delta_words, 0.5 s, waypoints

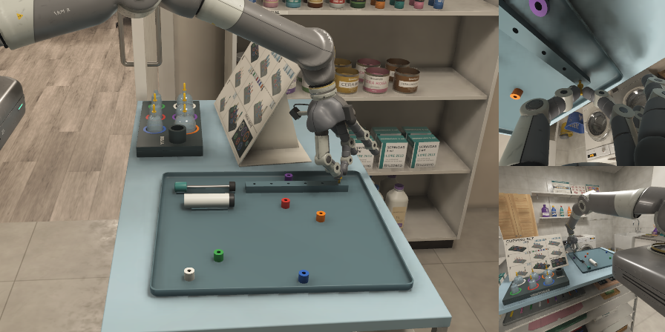R 230 642 1234, 28 95 -13, 65 -9 76, 1, tips 0 -14 175, 30 104 172, 0 10 178, -30 107 171. Base. Camera 703, 1 46 89, 100 -3 0

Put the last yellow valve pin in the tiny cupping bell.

R left 73 up 41 near 18 close 1t500506497i500493504m500488495r500501499 B500500500
